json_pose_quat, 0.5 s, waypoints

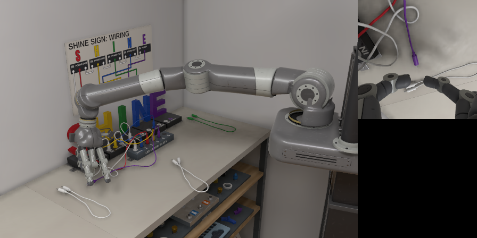R 804 198 60, 2 20 -98, -80 59 10, 23, tips 0 -25 158, 30 125 157, 0 22 160, -30 123 158. Base. Camera 57 1248 804, 31 -86 -40, -94 -34 -1
{"arm": {"position": [0.804, 0.198, 0.060], "rotation": [0.055, -0.443, 0.891, 0.084], "gripper": 0.023, "thumb": [0.000, -0.025, 0.158], "index": [0.030, 0.125, 0.157], "middle": [0.000, 0.022, 0.160], "ring": [-0.030, 0.123, 0.158]}, "base": [0.000, 0.000, 0.000]}

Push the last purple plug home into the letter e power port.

{"arm": {"position": [0.796, 0.187, 0.013], "rotation": [0.054, -0.443, 0.891, 0.084], "thumb": [0.000, -0.024, 0.158], "index": [0.030, 0.125, 0.156], "ring": [-0.030, 0.126, 0.156]}, "base": [0.000, 0.000, 0.001]}
